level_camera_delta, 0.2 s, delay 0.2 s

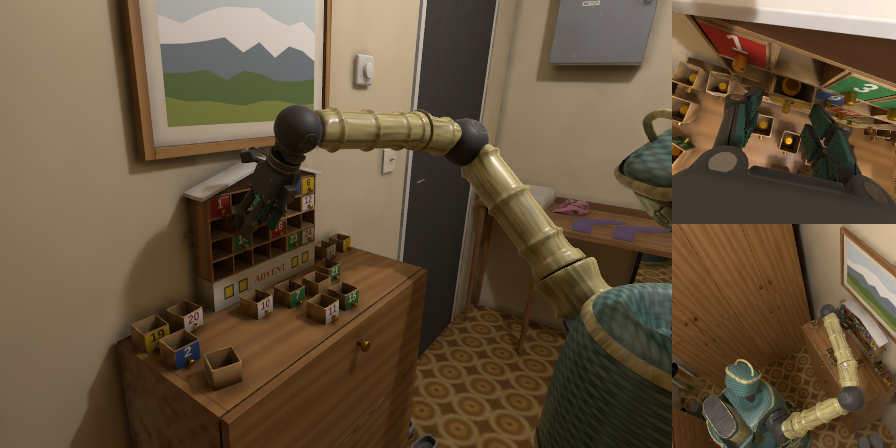R -159 272 813, -40 87 29, 58 0 81, 61. Camera 468, 1 32 95, 100 -3 0

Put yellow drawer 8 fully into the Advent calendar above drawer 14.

R510504492
